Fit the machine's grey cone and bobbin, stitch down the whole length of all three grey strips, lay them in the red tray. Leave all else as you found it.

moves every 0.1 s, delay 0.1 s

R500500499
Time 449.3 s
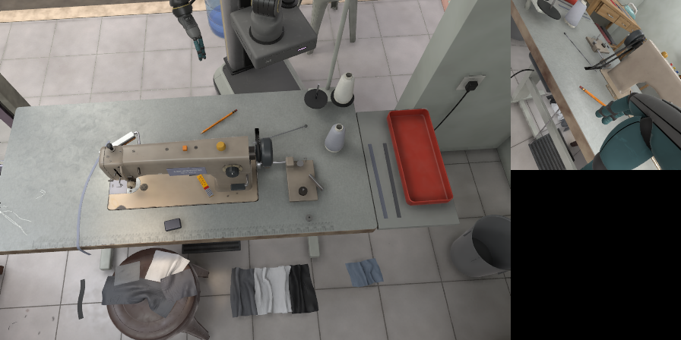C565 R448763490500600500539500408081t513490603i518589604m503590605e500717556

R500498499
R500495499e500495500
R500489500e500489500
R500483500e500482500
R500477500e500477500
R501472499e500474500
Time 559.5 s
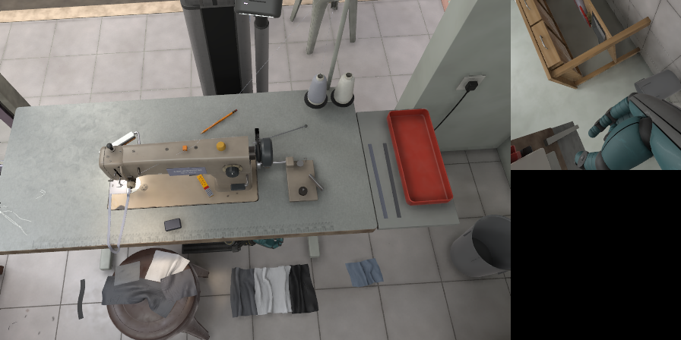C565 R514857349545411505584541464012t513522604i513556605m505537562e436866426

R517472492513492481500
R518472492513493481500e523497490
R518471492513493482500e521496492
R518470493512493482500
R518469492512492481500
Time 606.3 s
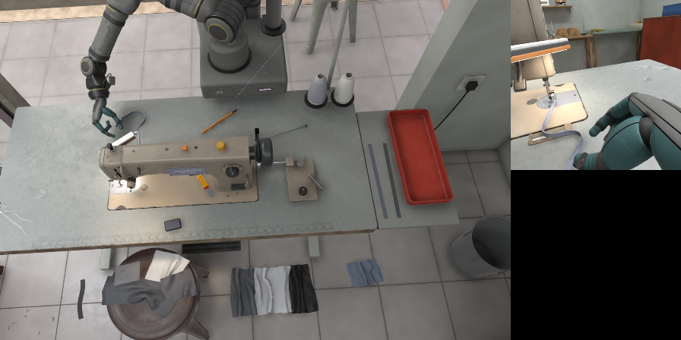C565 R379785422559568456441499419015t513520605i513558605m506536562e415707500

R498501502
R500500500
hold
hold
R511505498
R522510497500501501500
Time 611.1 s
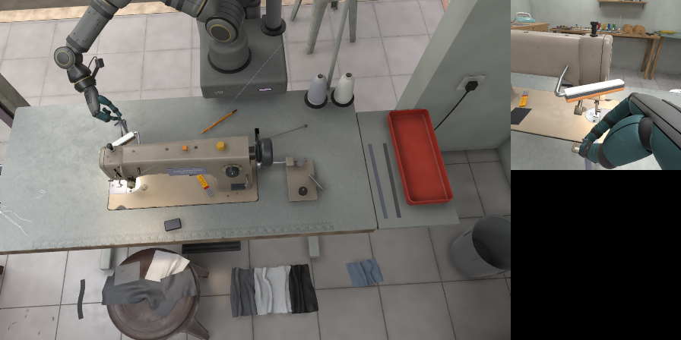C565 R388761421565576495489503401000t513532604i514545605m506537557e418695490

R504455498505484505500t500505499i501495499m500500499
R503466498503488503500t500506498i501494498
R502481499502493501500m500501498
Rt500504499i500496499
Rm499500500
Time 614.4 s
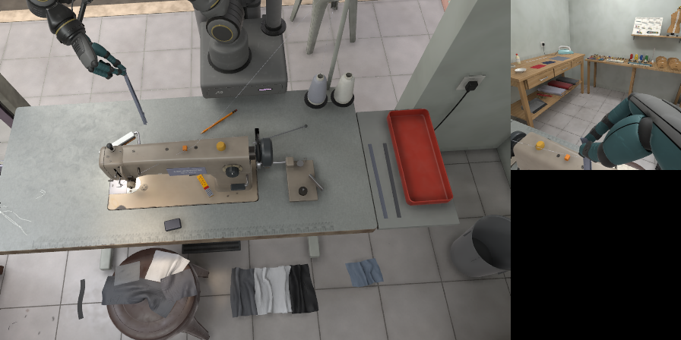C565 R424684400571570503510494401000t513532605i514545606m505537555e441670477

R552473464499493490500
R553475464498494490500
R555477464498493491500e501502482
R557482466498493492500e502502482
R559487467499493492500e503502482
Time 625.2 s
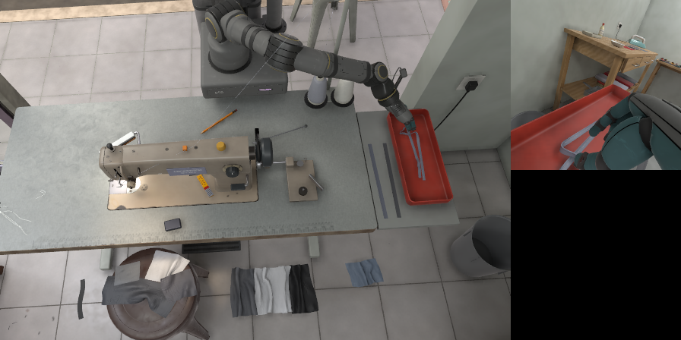C565 R619778419549587505532487406015t512520605i513558606m505537562e516707433

hold
hold
hold
R490499494501502497500
R480500489503505494500
R465500481505509491500e469494481
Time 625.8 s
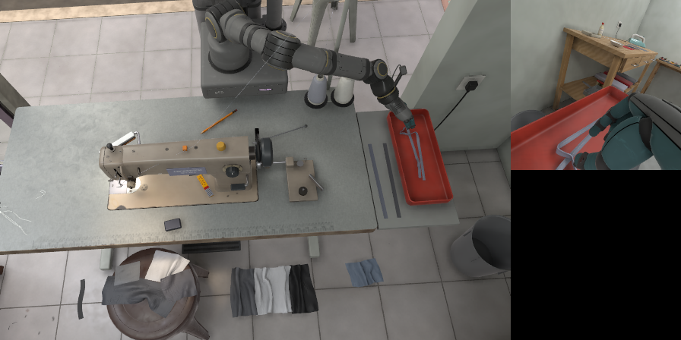C565 R618776419548587505532488406015t512520605i513558606m505537562e514705432

R456501477507511488500
R449501473508513487500
R446503473509514486500
R448509475508513487500
R453515479507510489500e460512483
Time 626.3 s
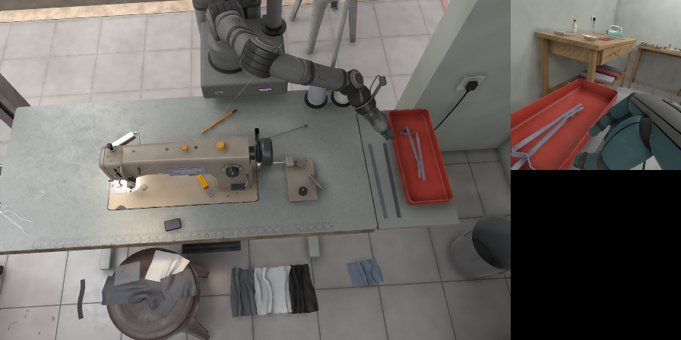C565 R600776410563578504515494401015t512520605i513558606m505537562e498703424

R465520487504506493500e472516487
R478520494502503497500e483516491
R489515499
hold
hold
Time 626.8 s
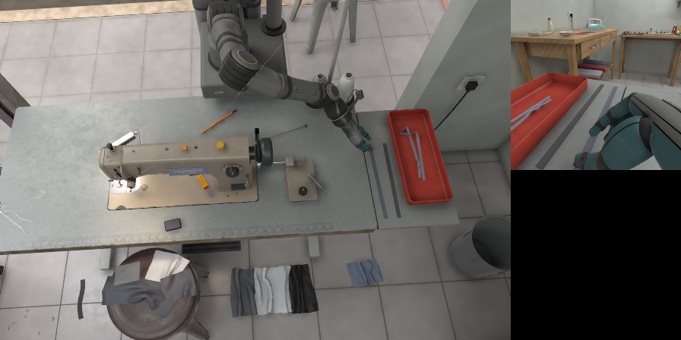C565 R587784404571571502505499400015t512520605i513558606m505537562e487708419

hold
hold
R504507493
R509514487
R511519485
R510518487
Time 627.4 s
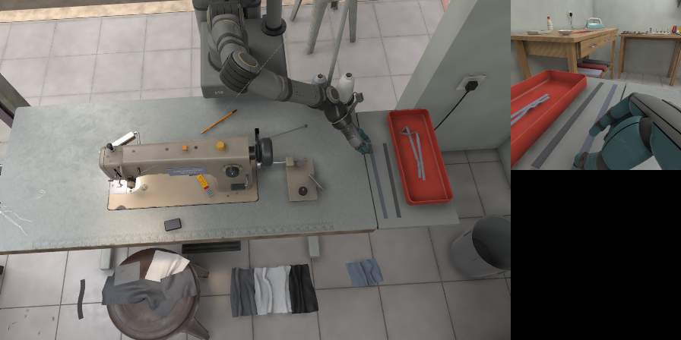C565 R588786403571571502504499400015t512520605i513558606m505537562e488710418

R505515492
R502513496
R500508499
hold
hold
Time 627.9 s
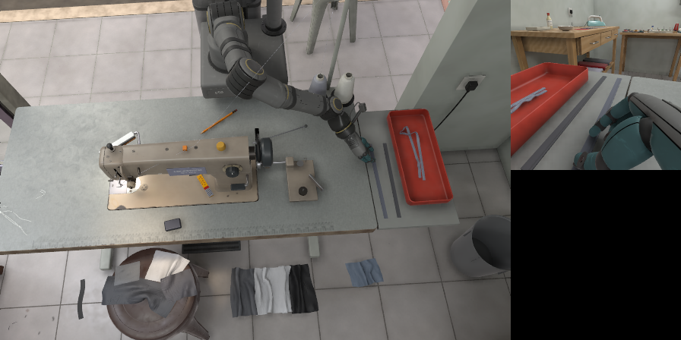C565 R591793399571571502505499400015t513521605i513558606m505537562e491716418

Rt499504500i500496500
Rt499506500i500494500
hold
Rt498506500i500493500
Rt498506500i500493500
Rt499502499i500496499
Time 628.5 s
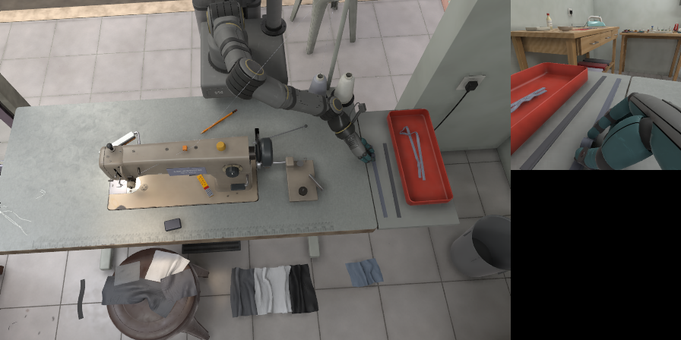C565 R590793399571571502505498400008t514526605i513554606m505537562e491716418

Rt499507498i501491498m500499499
Rt499508497i501491497m500500497
Rt499508498
Rm500500497
Rm500500497
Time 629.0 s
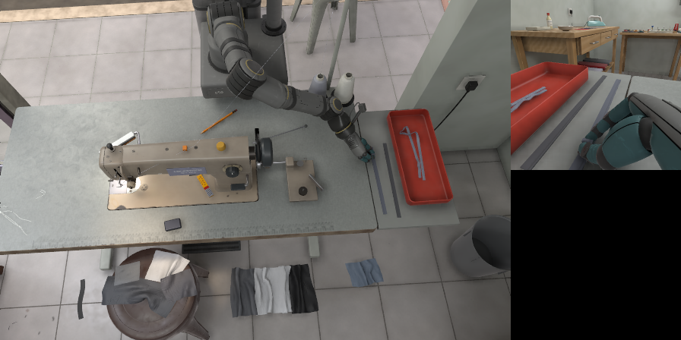C565 R591793399571571502505499400000t514532604i514546605m505537558e491716418

hold
R499500499m500500497
hold
R499499499m500500498
hold
Rm500500499
R499498500t499504499i501497499
Rt499502499i500498499
R499497500m500500501
R500497500
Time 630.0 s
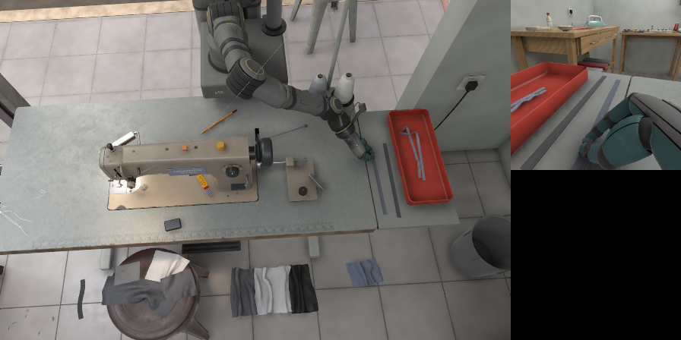C565 R590793399571571502505499400000t513532604i514546605m505537555e491716418

R500494500i500498500
R500490500m500500501
R499482498
R500475496499500500500
R500465493498500500500
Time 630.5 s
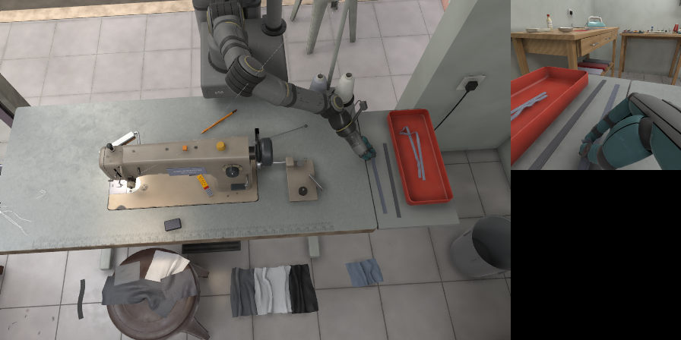C565 R591789399571571502504499400000t513532604i514546605m505537557e491713418

R501459491497500500500e492475505
R501460491e492475506
R501468494
R500480496499500499500
hold
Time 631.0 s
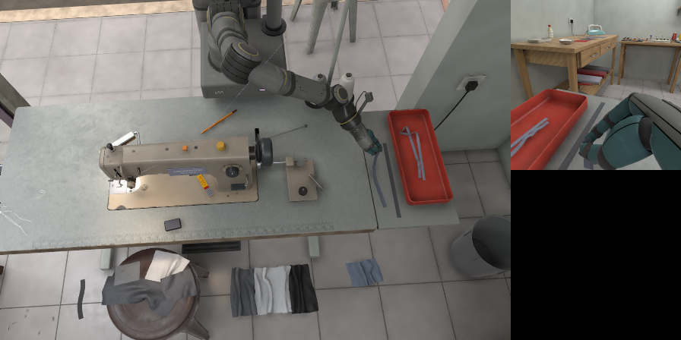C565 R591774396571571500505496400000t513532604i514546605m505537557e488703421

R499497499
R499499500500500500500
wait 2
R494493492499499497500
R487485483499498494500
R478474471498496490500
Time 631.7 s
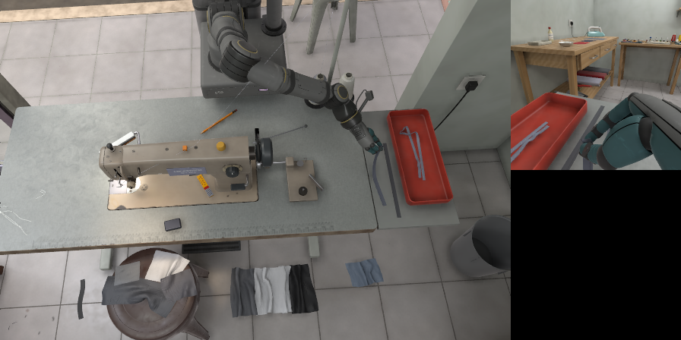C565 R591772395571570500505495400000t513532604i514546605m505537557e487702421

R471467464498494487500
R467463459497493485500
R464460458498493485500e443515498
R463459458499494485500e446518501
R462458459501495485500
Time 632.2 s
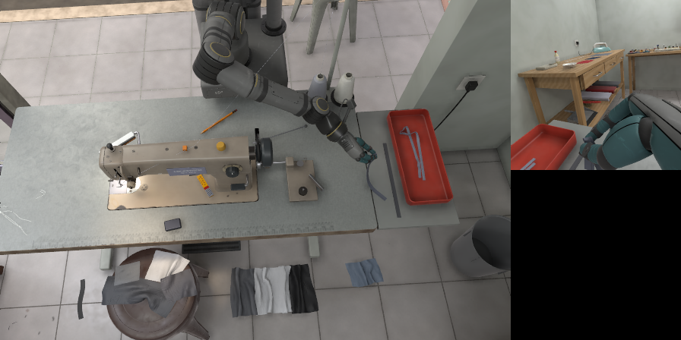C565 R580759381582557504511490401000t513532604i514546605m505537557e468702420

R462458460502496486500
R461458462504497486500
R460458464506498488500
R457459466507499489500
R454462467507498492500
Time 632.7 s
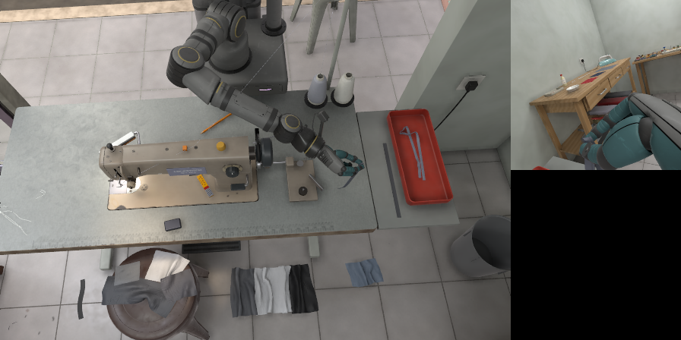C565 R564740364592539511515492401000t513532604i514546605m505537557e450708423

R450467468506498495500
R446473469504497499500
R442480471502496502500
R439487474499495506500
R437493476498495510500
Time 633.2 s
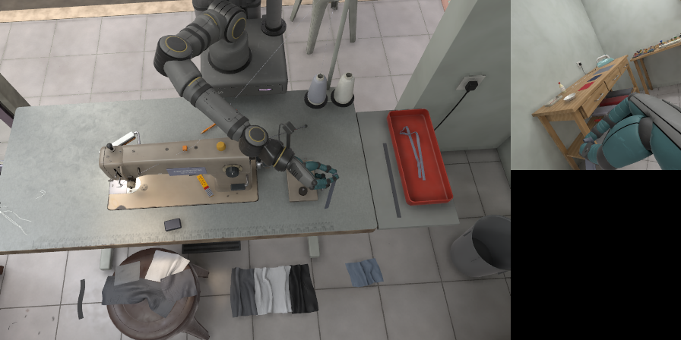C565 R543726351593532516518498402000t513532604i514546605m505537557e443703428

R436497477497496512500
R436498479497498513500
R436500480496500513500
R435501482496502513500
R435502484496504514500
